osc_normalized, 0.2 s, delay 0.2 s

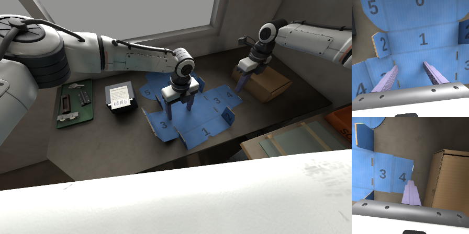R 547 -362 788, -2 2 -100, 39 -92 -3, 0. L 461 -61 765, 0 0 -100, 39 -92 0, 89. Base. Head -7 59. Camera 136 -8 1264, 52 -6 -85, -12 -99 0

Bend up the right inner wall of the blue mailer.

[0.008, -0.008, -0.054, 0.000, 0.000, 0.000, 0.99, 0.000, 0.000, 0.000, 0.000, 0.000, 0.000, -0.40, 0.000, 0.000, 0.000, 0.000, 0.000]
